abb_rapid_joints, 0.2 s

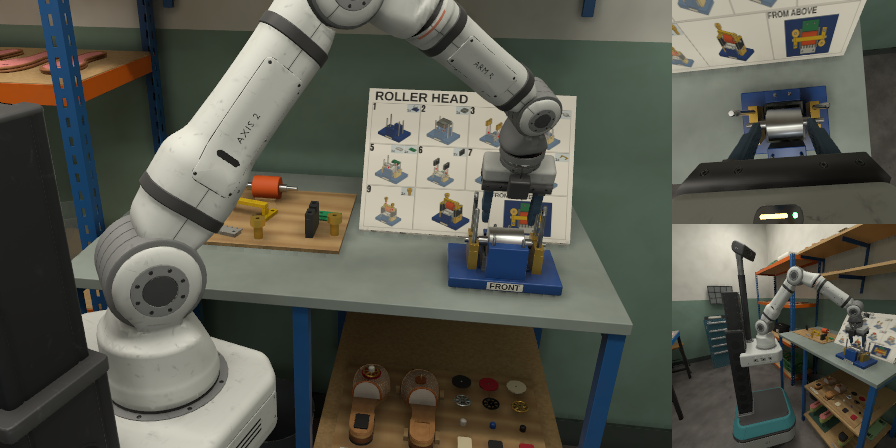R joints 39 32 92 23 46 -70, 581 -333 117, 33 10 -94, 28 -96 -1, 66. Torso joints 417. Base. Camera -446 -480 547, 83 38 -41, 42 -91 1
MoveAbsJ [38.5,32.3,92.3,23.5,46.0,-69.7], vmax, fine, tool0;
g_MoveTo 65.7;
Set_torso [417.4];
Set_base [0.0,0.0,0.0];

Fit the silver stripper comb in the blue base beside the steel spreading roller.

MoveAbsJ [38.4,29.3,89.7,21.5,51.2,-66.7], vmax, fine, tool0;
Set_base [0.1,0.0,0.0];
